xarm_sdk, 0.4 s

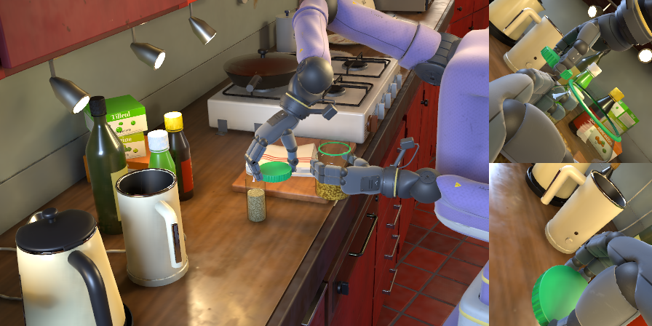R 546 -387 155, 0 1 -100, 85 -52 0, 59, tips 18 4 106, 26 78 107, 7 78 107. L 413 -338 129, -28 -96 1, -96 28 0, 71, tips 17 6 105, 26 -81 108, 7 -81 108. Camera 1391 261 666, -69 -59 -42, -63 77 -5
right.set_servo_cartesian([546.4, -387.2, 155.1, -179.9, -0.6, 58.6])
right.set_gripper_position(607)
right.move_thumb(17.6, 3.5, 106.4)
right.move_index(26.3, 78.1, 106.6)
right.move_middle(7.2, 78.1, 106.6)
left.set_servo_cartesian([413.2, -338.3, 129.3, -11.9, -89.4, 85.9])
left.set_gripper_position(734)
left.move_thumb(16.7, 5.5, 104.6)
left.move_index(26.3, -81.4, 107.5)
left.move_middle(7.2, -81.4, 107.5)

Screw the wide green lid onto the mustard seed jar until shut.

right.set_servo_cartesian([534.6, -381.7, 176.9, -180.5, -0.6, 94.7])
right.set_gripper_position(458)
right.move_thumb(19.4, 43.2, 98.6)
right.move_index(26.3, 48.3, 99.6)
right.move_middle(7.2, 62.3, 104.6)
left.set_servo_cartesian([413.3, -338.2, 129.9, -13.5, -89.4, 87.4])
left.set_gripper_position(580)
left.move_thumb(16.6, -15.4, 106.6)
left.move_index(26.3, -49.4, 102.0)
left.move_middle(7.2, -63.5, 107.0)
